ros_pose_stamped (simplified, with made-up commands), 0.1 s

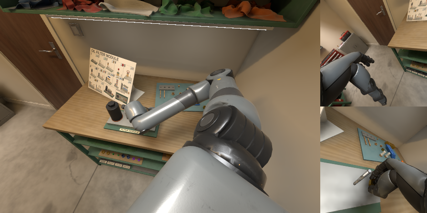R 409 -326 50, 0 1 -100, 2 -100 -1, 16, tips 15 29 123, 25 61 124, 6 62 124, -13 40 60. L 541 273 255, 0 0 -100, -100 0 0, 96, tips 17 13 122, 29 -106 123, 6 -107 125, -18 -107 121. Base. Head -48 48. Camera 102 -58 623, 45 -50 -74, -74 -67 0
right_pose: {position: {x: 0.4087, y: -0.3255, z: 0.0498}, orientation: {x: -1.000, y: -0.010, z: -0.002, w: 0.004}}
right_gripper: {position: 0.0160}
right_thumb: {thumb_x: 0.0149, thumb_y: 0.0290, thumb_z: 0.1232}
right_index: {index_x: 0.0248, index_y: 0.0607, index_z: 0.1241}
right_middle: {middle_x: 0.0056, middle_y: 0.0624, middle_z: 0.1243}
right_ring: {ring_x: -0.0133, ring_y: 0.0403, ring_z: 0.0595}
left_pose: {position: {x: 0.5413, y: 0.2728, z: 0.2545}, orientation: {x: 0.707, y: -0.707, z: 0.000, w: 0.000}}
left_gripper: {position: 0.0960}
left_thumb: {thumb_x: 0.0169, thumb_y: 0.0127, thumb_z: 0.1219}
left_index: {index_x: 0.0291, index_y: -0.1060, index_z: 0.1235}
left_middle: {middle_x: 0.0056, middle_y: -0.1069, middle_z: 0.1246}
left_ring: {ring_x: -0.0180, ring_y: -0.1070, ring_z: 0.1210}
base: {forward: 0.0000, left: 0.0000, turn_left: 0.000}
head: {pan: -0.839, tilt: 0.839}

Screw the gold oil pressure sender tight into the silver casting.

right_pose: {position: {x: 0.4094, y: -0.3257, z: 0.0482}, orientation: {x: -0.987, y: 0.162, z: 0.001, w: 0.001}}
right_gripper: {position: 0.0011}
right_thumb: {thumb_x: 0.0187, thumb_y: 0.0450, thumb_z: 0.1182}
right_index: {index_x: 0.0247, index_y: 0.0555, index_z: 0.1221}
right_middle: {middle_x: 0.0056, middle_y: 0.0538, middle_z: 0.1208}
right_ring: {ring_x: -0.0133, ring_y: 0.0413, ring_z: 0.0570}
left_pose: {position: {x: 0.5419, y: 0.2724, z: 0.2542}, orientation: {x: 0.707, y: -0.707, z: 0.000, w: 0.000}}
base: {forward: 0.0001, left: 0.0000, turn_left: 0.000}
